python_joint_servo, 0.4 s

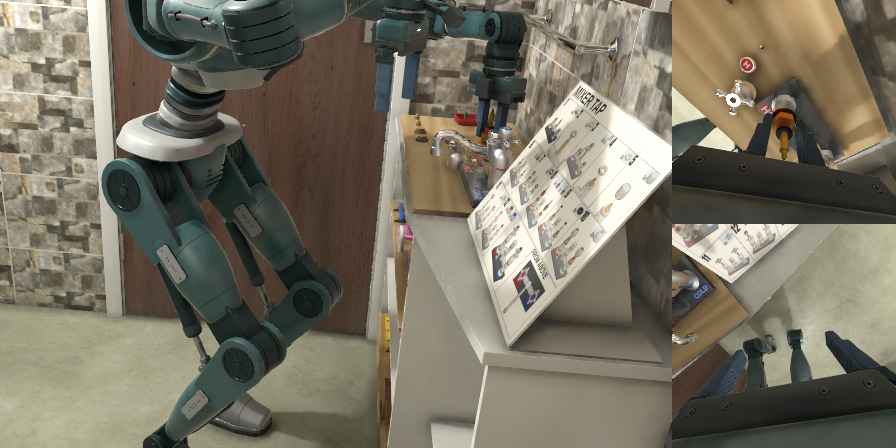R joints 91 37 -72 112 -82 107 -104, 397 -125 969, 0 0 -100, 0 -100 0, 110. L joints 77 48 -77 98 82 -95 111, 483 234 847, 1 0 -100, 89 -46 0, 32. Torso joints 303. Base. Camera 751 -1168 1204, -36 85 -38, 91 41 7
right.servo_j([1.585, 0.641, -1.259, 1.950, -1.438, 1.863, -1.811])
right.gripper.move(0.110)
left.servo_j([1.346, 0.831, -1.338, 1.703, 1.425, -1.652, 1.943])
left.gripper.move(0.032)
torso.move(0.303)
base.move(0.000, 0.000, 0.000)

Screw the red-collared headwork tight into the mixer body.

left.servo_j([1.359, 0.834, -1.356, 1.701, 1.436, -1.640, 1.024])
left.gripper.move(0.016)
